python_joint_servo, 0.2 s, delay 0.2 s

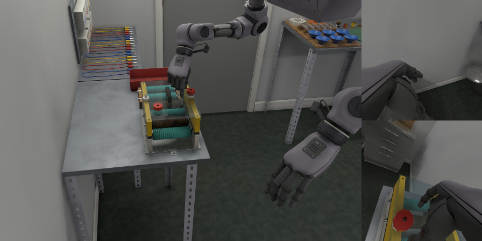R joints -28 19 129 37 -68 -36, 295 -251 181, -1 0 -100, 71 70 -1, 39, tips 14 7 124, 23 78 125, 5 43 74, -11 40 66, -27 38 60. L joints -39 63 133 17 -50 51, 356 387 286, 0 0 -100, -100 0 0, 96, tips 15 12 123, 26 -105 124, 5 -106 125, -16 -106 122, -40 -102 103. Torso joints 717. Base. Camera 840 729 836, -39 -71 -58, -88 47 2
right.servo_j([-0.493, 0.324, 2.245, 0.648, -1.191, -0.620])
right.gripper.move(0.039)
right.move_thumb(0.014, 0.007, 0.124)
right.move_index(0.023, 0.078, 0.125)
right.move_middle(0.005, 0.043, 0.074)
right.move_ring(-0.011, 0.040, 0.066)
right.move_little(-0.027, 0.038, 0.060)
left.servo_j([-0.675, 1.092, 2.313, 0.290, -0.879, 0.891])
left.gripper.move(0.096)
left.move_thumb(0.015, 0.012, 0.123)
left.move_index(0.026, -0.105, 0.124)
left.move_middle(0.005, -0.106, 0.125)
left.move_ring(-0.016, -0.106, 0.122)
left.move_little(-0.040, -0.102, 0.103)
torso.move(0.717)
base.move(0.000, 0.000, 0.000)

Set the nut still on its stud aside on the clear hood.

right.servo_j([-0.599, 0.340, 2.303, 0.640, -1.132, -0.619])
right.gripper.move(0.031)
right.move_thumb(0.015, 0.014, 0.124)
right.move_ring(-0.012, 0.040, 0.065)
left.servo_j([-0.676, 1.093, 2.313, 0.289, -0.879, 0.892])
